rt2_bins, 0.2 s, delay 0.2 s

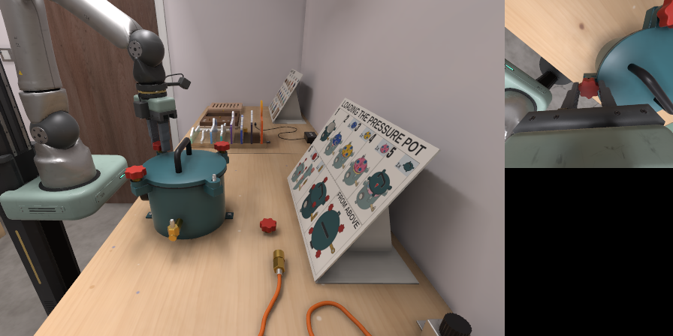R 379 -102 166, 0 0 -100, 76 -64 0, 36. Base. Camera 619 -741 396, 0 91 -42, 100 1 1

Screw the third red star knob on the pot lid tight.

0 128 128 128 128 128 97 187 128 128 128
